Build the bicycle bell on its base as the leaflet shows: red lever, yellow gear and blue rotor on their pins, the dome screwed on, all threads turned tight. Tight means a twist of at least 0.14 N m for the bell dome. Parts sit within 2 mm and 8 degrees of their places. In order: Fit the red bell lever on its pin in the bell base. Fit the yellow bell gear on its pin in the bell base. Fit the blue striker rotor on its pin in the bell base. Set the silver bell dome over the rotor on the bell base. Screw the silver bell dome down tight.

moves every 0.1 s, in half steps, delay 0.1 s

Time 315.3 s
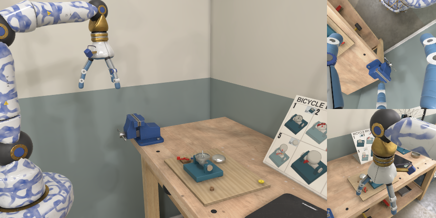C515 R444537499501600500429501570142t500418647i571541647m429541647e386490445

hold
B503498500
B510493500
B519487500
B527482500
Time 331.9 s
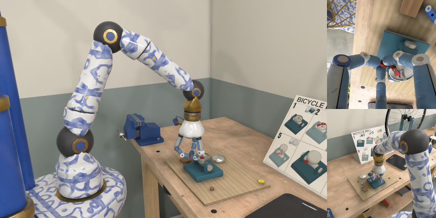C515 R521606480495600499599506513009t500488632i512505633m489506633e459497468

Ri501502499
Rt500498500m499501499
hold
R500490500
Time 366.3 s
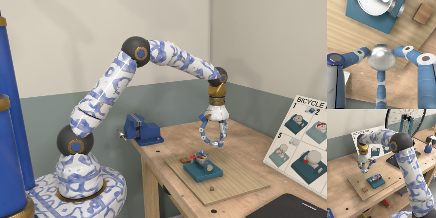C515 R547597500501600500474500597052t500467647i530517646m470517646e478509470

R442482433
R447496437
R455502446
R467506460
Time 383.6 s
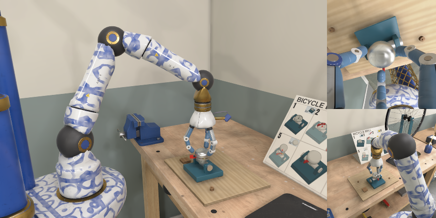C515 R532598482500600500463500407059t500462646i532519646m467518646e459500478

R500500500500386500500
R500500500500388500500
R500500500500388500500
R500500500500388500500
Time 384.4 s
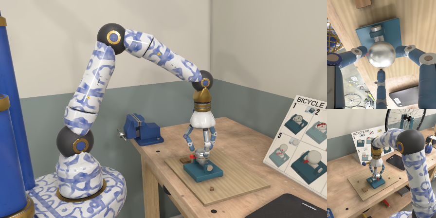C515 R532599482500600500596500473059t500462646i533519646m467518646e461499470

R500500500502388499500
R500498500500388500500
R500498500500386500500
R500500500500388500500
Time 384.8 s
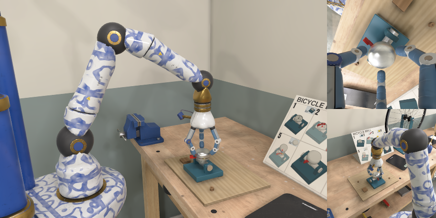C515 R532599482500600500579500561059t500462646i533519646m467518646e462498466

R500500500500388500500
R500500500500388500500
R500500500500386500500
R500500500500388500500
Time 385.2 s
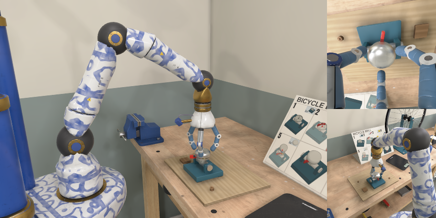C515 R532599482500600500517500598059t500462646i533519646m467518646e463498463

R500500500500394500500t500502500i498499500m502499500
R500500500502432499500t500505500i496498500m504498500
R499502498
R498504501t500504500i496498500m504498500
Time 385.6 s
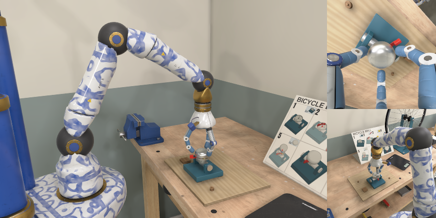C515 R532599482500600500450500587056t500464646i531518646m469518646e464498461

R500504500500508500500t500504500i497498500m504498500
R500502500498546501500t500499500i497498500m500501500
R500502500498588501500t500501500i499500500m502499500
R500502500500610500500t500505498i494497498m506495498
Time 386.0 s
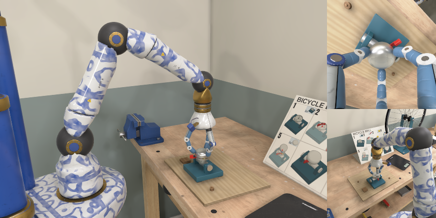C515 R532599482500600500461500592050t500467647i528516646m471517647e464498461

R500502500500616500500t500506498m507494498
R500502500500616500500
R500502500501614502500i494498499
R500502500501612502500
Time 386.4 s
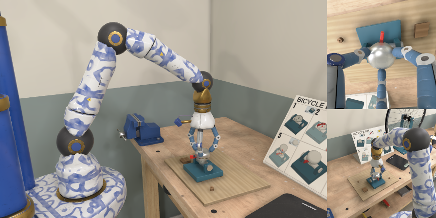C515 R532599482501600500541500591048t500468646i528515646m472517646e463498464

R500502500498612501500
R500502500498614501500
R500502500500614500500
R499502498500614500500
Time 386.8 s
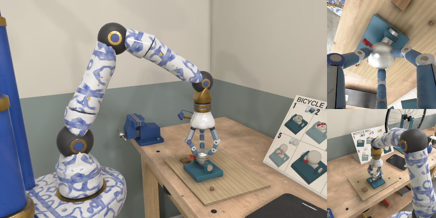C515 R532599482500600500595500531048t500468646i527516646m472517646e462498467

R499502498500614500500
R499504498499612503500
R500504500499616503500
R500504500500614500500
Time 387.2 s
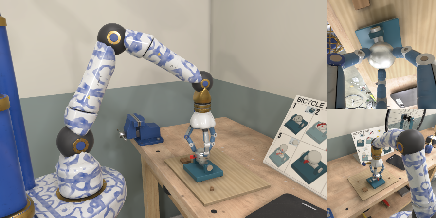C515 R532599482500600500587500451047t500469646i528516646m473516646e461499471

R499502498499614498500
R499502498500614500500
R500504500498616501500
R500504500498614501500
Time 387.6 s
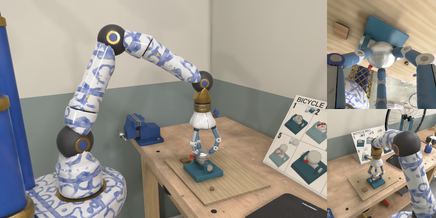C515 R532599482500600500521500402046t500469646i527515646m473516646e460499475

R500504500500614500500
R500504500500614500500
R500504500500612500500
R500504500500614500500
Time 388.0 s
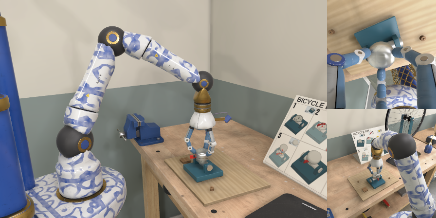C515 R532599482500600500442500419046t500469646i527515646m473515646e459501480

R500504500500606500500
R502504499498568501500
R502504499498526501500t500503500i493500498m504494498
hold
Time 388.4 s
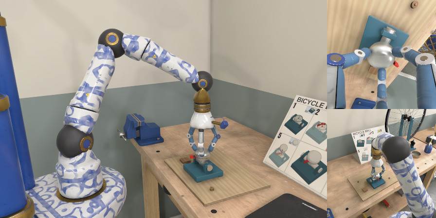C515 R532599482500600500403500475046t500469645i527514646m474517646e458503485

R500504500
Ri496500499m503495499
R500502500t500501500i499500500m501500500
R500498500t500499500i502500501m499502501
hold
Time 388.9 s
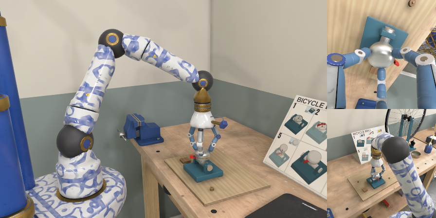C515 R532599482500600500403500477044t500469646i525515645m474515645e458503485

R500500500500492500500t500498499i503501500m497502500
R500500500500456500500t500497500i503501500m497502500
R500500500500416500500t500494500i506503500m495503500
R500500500500394500500i506504501m495503501
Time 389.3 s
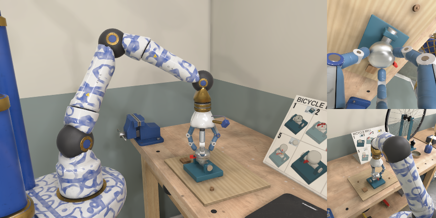C515 R532599482500600500410500457051t500466646i528516646m471518646e458502484

R500500500500390500500t500496501
R500500500500392500500m497501501
R500498500502392499500m498500500
R500500500503390501500
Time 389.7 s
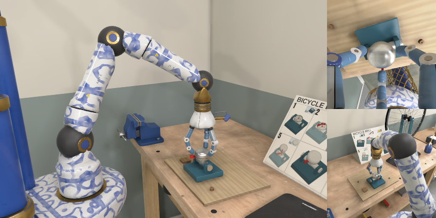C515 R532599482500600499468500405061t500461647i533519646m467520647e459500479

R500500500500390500500
R500500500500392500500
R500498500500392500500
R502498499500392500500
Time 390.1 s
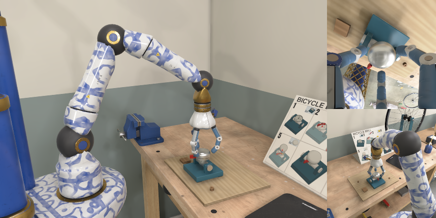C515 R532599482500600500547500412062t500461647i534519646m466520647e460499474

R500502500500400500500
R500508500501436502500
R499514498
R500514500500496500500
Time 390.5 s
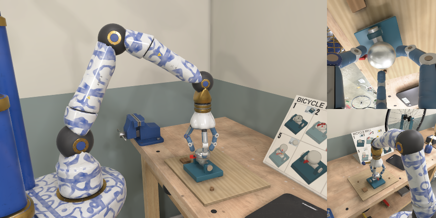C515 R532600482500600500588500453062t500461647i534519646m466520647e461499471

R500510500
R500504500
hold
Rt500503500i498499500m503499500
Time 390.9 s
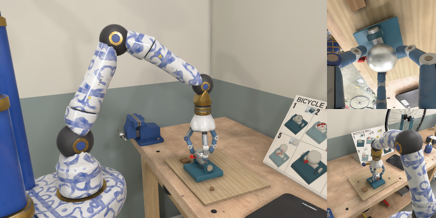C515 R532602482500600500588500453062t500461647i534519646m466520647e462499471

Rt500505500i496498500m505498500
Rt500505500m504497500
Rt500506500i496498500m504497500
Rt500500499i501500500m501499500
Rt500506498i493496498m507496498
R500500500t500512496i485491495m514492495
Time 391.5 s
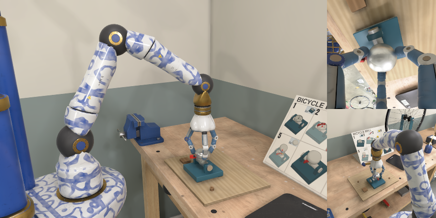C515 R532602482500600500588500453054t500465646i531518646m470517647e462499471

Rt500517495i480488492m519489492
R500500500500508500500i481489493
R500500500500546500500
R500500500500588500500
R500500500500610500500i480491493
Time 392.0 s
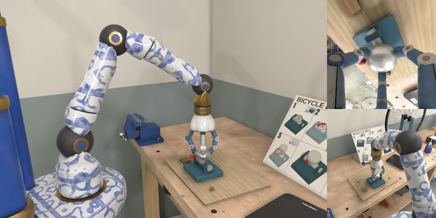C515 R532602482500600500576500435052t500466646i531516646m472518646e462500472

R500500500500608500500m516487493
R502500499500570500500i476499493m512480493
Ri476504494m509475494
Ri476507494m508472493
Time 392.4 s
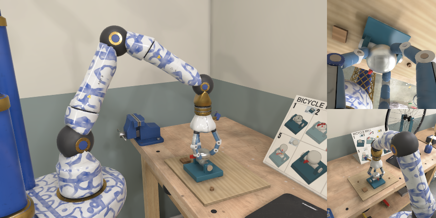C515 R532602483500600500526500403051t500467646i532508645m477526645e462500475

Ri475509494m507471493
Rt500511497i482504496m508479495
Rt500504499i494501499m503494499
R497496499t500499500i501499500m500501500
R497486499i501499500m499501500
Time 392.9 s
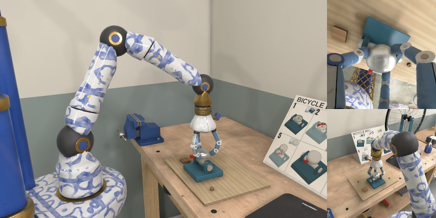C515 R532602482500600500526500404052t500466647i532509646m476525645e461500475

R499472498t500499500i501500500m498501500
R499450498t500498500i501501500m498501500
R497436499t500495500i504505500m493501500
R492424498t500489500i507511501m487500501
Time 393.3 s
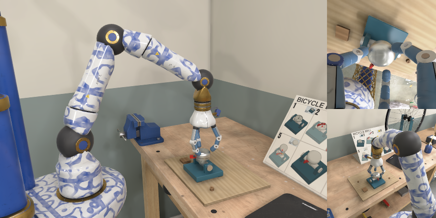C515 R532596482500600500525500403056t500464647i534509646m475527646e459499474

R483424496t500485500i511514501m483501501
R477434494i509512501m486501501
R474446493i505507500m491500500
R477460494
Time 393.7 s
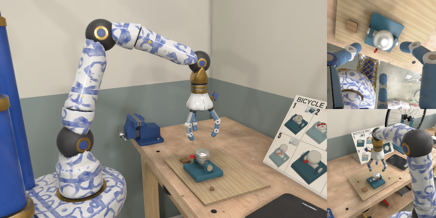C515 R528579481501600500524500403086t500448647i545524647m457528647e450494467

R482474495i501502500
R491486497
hold
hold
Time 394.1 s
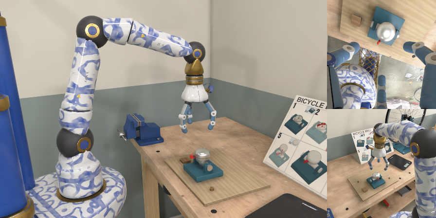C515 R525574480500600500524500403089t500447647i546526647m454527647e447493465

hold
hold
hold
hold
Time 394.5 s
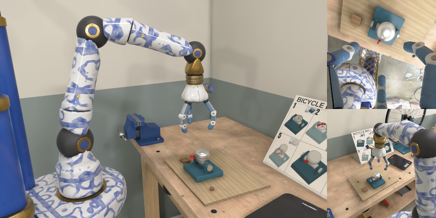C515 R525574480500600500524500403090t500447647i546526647m454527647e447493465

hold
hold
hold
hold
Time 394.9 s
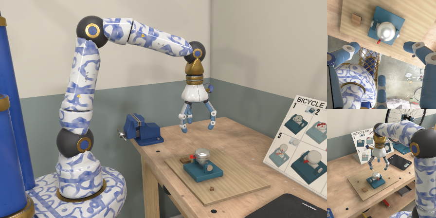C515 R525574480500600500524500403090t500447647i546526647m454527647e447493465

done
